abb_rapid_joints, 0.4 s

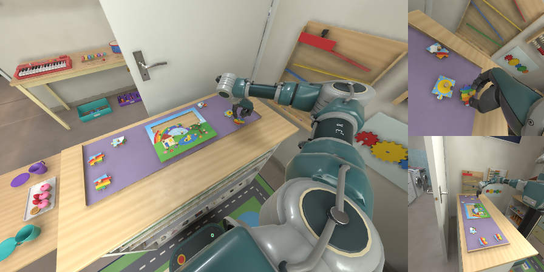R joints 87 74 -98 101 58 -103 126, 458 -466 56, -1 1 -100, -17 -99 -1, 20, tips 15 29 124, 24 64 125, 6 65 125, -10 40 66, -21 39 59. Torso joints 617. Base. Camera 117 -45 535, 53 -32 -78, -53 -85 0
MoveAbsJ [86.8,73.8,-97.5,101.2,58.1,-103.0,126.5], vmax, fine, tool0;
g_MoveTo 20.0;
Set_thumb [15.2,29.4,124.1];
Set_index [23.8,64.1,125.5];
Set_middle [5.8,64.6,125.0];
Set_ring [-9.6,40.1,65.7];
Set_little [-21.1,39.0,59.5];
Set_torso [616.9];
Set_base [0.0,0.0,0.0];

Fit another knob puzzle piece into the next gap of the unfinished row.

MoveAbsJ [86.3,74.1,-97.6,100.7,58.0,-102.4,126.6], vmax, fine, tool0;
g_MoveTo 19.8;
Set_thumb [15.3,29.0,124.2];
Set_index [23.9,64.1,125.5];
Set_middle [5.8,65.4,124.8];
Set_ring [-9.7,40.6,65.2];
Set_little [-21.2,39.1,59.3];
Set_base [0.0,-0.1,0.0];
